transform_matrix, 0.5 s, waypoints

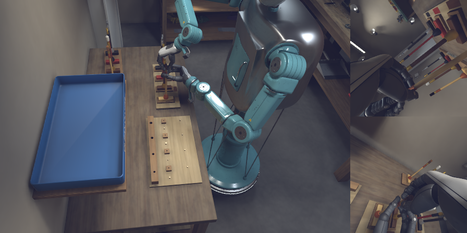R 436 -73 246, 0 1 -100, 93 -37 -1, 3, tips 15 38 124, 24 55 124, 6 59 124. L 439 -93 203, 96 -26 0, 26 96 -11, 2, tips 11 -23 125, 20 -39 112, 5 -41 111. Base. Camera 538 928 1104, -10 -63 -77, -99 11 4
right matrix: 0.370 0.929 -0.004 0.436 0.929 -0.370 0.009 -0.073 0.007 -0.007 -1.000 0.246; gripper: 0.003; thumb: 0.015 0.038 0.124; index: 0.024 0.055 0.124; middle: 0.006 0.059 0.124
left matrix: -0.030 0.263 0.964 0.439 -0.106 0.959 -0.264 -0.093 -0.994 -0.110 -0.001 0.203; gripper: 0.002; thumb: 0.011 -0.023 0.125; index: 0.020 -0.039 0.112; middle: 0.005 -0.041 0.111
base: 0.000 0.000 0.000

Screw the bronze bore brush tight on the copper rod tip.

right matrix: 0.962 0.272 0.003 0.438 0.272 -0.962 -0.003 -0.075 0.002 0.004 -1.000 0.246; gripper: 0.000; thumb: 0.016 0.049 0.120; index: 0.023 0.051 0.123; middle: 0.006 0.054 0.123
left matrix: -0.029 0.260 0.965 0.438 -0.106 0.959 -0.262 -0.092 -0.994 -0.110 -0.001 0.204; gripper: 0.000; thumb: 0.016 -0.044 0.121; index: 0.019 -0.032 0.107; middle: 0.007 -0.034 0.104
